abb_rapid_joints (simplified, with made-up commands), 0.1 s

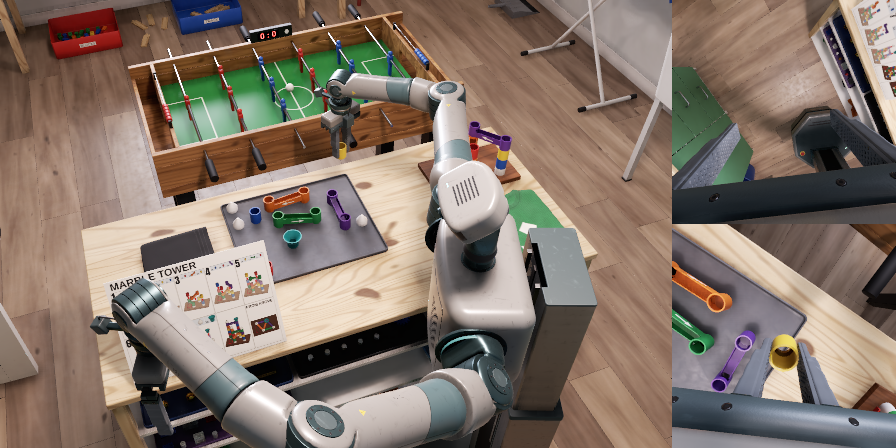R joints 95 98 -102 77 -89 82 24, 351 -822 161, 1 0 -100, -70 -71 0, 34. L joints 131 36 -113 81 121 -98 40, 628 272 501, 0 0 -100, 0 -100 0, 128. Torso joints 736. Base. Camera 295 916 1610, 3 -70 -72, -100 -3 -2
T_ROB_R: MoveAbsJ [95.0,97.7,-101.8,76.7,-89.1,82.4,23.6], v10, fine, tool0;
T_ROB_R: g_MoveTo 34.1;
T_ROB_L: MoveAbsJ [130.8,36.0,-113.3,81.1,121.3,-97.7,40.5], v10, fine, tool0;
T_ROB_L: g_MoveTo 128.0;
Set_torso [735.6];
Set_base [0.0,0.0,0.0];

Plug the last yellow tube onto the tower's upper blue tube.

T_ROB_R: MoveAbsJ [101.5,106.5,-102.0,78.7,-92.9,88.1,17.2], v400, fine, tool0;
T_ROB_R: g_MoveTo 24.3;
T_ROB_L: MoveAbsJ [130.6,36.2,-113.6,81.6,121.1,-97.1,40.7], v20, fine, tool0;
Set_torso [740.2];
Set_base [-0.1,0.0,0.0];
